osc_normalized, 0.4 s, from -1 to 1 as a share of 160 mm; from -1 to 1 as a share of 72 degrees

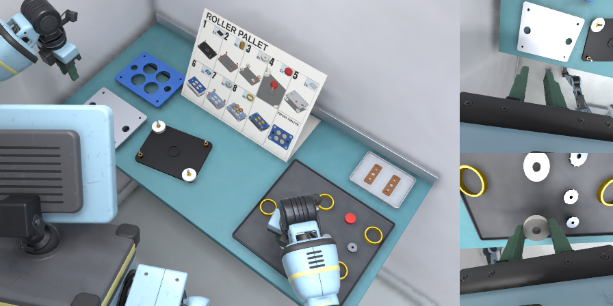R 318 -495 74, 1 1 -100, -31 -95 -1, 40. L 622 158 252, 1 0 -100, -44 -90 -1, 27. Base. Camera -94 -442 1231, 48 11 -87, 19 -98 -2

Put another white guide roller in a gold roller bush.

[0.202, 0.461, 0.123, 0.000, 0.000, 0.000, 0.45, 0.000, 0.000, 0.000, 0.000, 0.000, 0.000, 0.52, 0.000, 0.000, 0.000]
